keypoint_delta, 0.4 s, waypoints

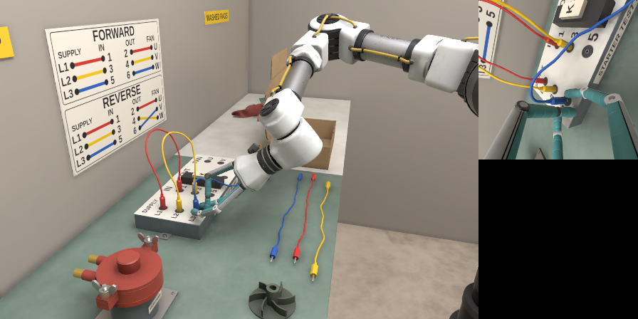R -100 447 767, -77 61 19, 53 77 -35, 33, tips 0 28 181, 18 9 199, -18 9 199. Base. Camera 514, 0 40 92, 100 0 0

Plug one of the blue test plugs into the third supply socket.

R495476501499500494497495507t500500500i499502501m501501500 B500500500
